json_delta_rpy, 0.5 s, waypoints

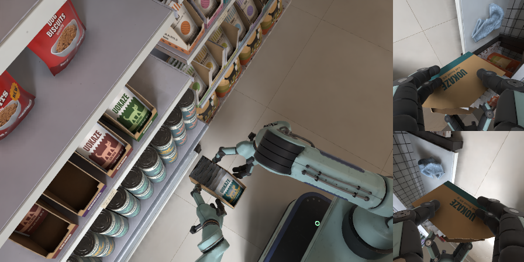R 569 -146 254, 42 53 -74, -82 -11 -56, 81, tips 0 -53 176, 15 51 178, -15 50 178. L 571 0 251, 43 -52 -74, 82 -11 56, 80, tips 0 53 177, 15 -50 178, -15 -50 178. Camera 427 171 1660, 22 -25 -94, -84 -54 -5

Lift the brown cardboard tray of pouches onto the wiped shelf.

{"right": {"position": {"x": -0.7, "y": -3.2, "z": 85.4}, "rotation": {"roll": 1.1, "pitch": -0.3, "yaw": 1.5}, "thumb": {"thumb_x": 0.0, "thumb_y": -2.6, "thumb_z": 0.2}, "index": {"index_x": 0.0, "index_y": 0.1, "index_z": -0.1}, "middle": {"middle_x": 0.0, "middle_y": -4.3, "middle_z": 0.2}}, "left": {"position": {"x": -2.6, "y": -25.5, "z": 88.0}, "rotation": {"roll": -1.3, "pitch": 0.0, "yaw": -0.9}, "grip": 0.55, "thumb": {"thumb_x": 0.0, "thumb_y": 5.6, "thumb_z": 0.3}, "index": {"index_x": 0.0, "index_y": 0.0, "index_z": -0.1}, "middle": {"middle_x": 0.0, "middle_y": 3.0, "middle_z": 0.0}}}
